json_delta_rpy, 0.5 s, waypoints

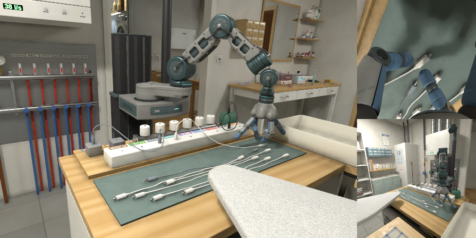R 538 305 826, -1 0 -100, 98 -22 -1, 20, tips 0 -20 157, 124 0 138, 0 19 157, -124 0 138. Base. Camera 1155 -541 1180, -80 53 -28, 54 84 4

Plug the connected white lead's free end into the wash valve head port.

{"arm": {"position": {"x": 10.3, "y": -2.9, "z": -20.9}, "rotation": {"roll": 0.1, "pitch": -0.1, "yaw": 0.3}, "thumb": {"thumb_x": 0.0, "thumb_y": 0.4, "thumb_z": 0.0}, "index": {"index_x": -0.1, "index_y": 0.0, "index_z": 0.1}, "middle": {"middle_x": 0.0, "middle_y": -0.2, "middle_z": 0.0}, "ring": {"ring_x": 0.2, "ring_y": 0.0, "ring_z": 0.3}}}
